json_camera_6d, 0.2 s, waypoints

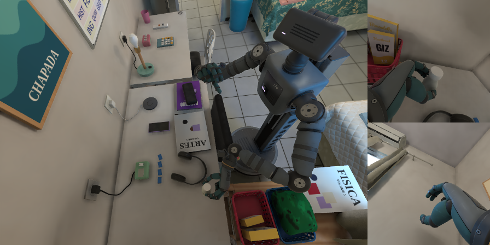R 130 -138 630, 29 81 -51, -19 -47 -86, 49, tips 15 15 124, 23 79 125, 6 78 125, -10 40 66, -21 39 60. L 107 306 788, -73 52 45, -26 -81 52, 35, tips 15 -22 124, 24 -70 125, 5 -73 125, -9 -40 59, -21 -40 53. Camera 1739, -12 -49 -87
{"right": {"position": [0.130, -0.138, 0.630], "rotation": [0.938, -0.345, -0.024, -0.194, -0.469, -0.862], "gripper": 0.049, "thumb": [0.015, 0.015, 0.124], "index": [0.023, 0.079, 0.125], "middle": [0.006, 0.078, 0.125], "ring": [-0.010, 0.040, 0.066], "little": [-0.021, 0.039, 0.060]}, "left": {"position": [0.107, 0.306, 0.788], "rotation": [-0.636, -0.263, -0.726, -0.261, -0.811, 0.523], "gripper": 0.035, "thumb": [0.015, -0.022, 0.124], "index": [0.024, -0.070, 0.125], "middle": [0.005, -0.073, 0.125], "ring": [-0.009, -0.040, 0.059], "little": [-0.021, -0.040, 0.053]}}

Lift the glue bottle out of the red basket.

{"right": {"position": [0.124, -0.129, 0.654], "rotation": [0.961, -0.274, 0.028, -0.086, -0.395, -0.915], "gripper": 0.049, "thumb": [0.015, 0.015, 0.124], "index": [0.023, 0.079, 0.125], "middle": [0.006, 0.079, 0.125], "ring": [-0.010, 0.040, 0.067], "little": [-0.021, 0.039, 0.060]}, "left": {"position": [0.102, 0.270, 0.786], "rotation": [-0.640, -0.371, -0.673, -0.183, -0.777, 0.603], "gripper": 0.019, "thumb": [0.018, -0.056, 0.112], "index": [0.022, -0.053, 0.120], "middle": [0.005, -0.055, 0.119], "ring": [-0.010, -0.040, 0.058], "little": [-0.021, -0.040, 0.052]}}
